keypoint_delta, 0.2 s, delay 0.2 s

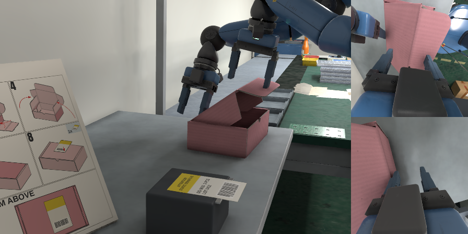R 50 290 1184, -27 90 -33, -88 -10 46, 55. L 196 179 1109, -16 98 7, 89 17 -42, 86. Base. Camera 358, 0 25 97, 100 -2 0

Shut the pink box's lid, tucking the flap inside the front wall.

R500501500503500497496499501 L499504501
